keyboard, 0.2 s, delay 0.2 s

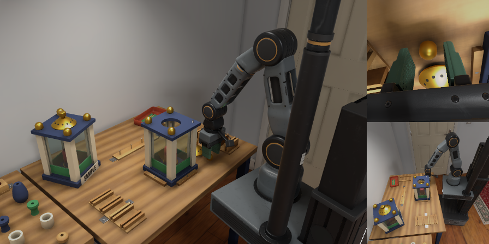R 125 697 1040, -1 100 0, -71 -1 -70, 42. Base. Camera 1516, 1 48 88, 100 -2 0

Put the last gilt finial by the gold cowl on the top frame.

> f2
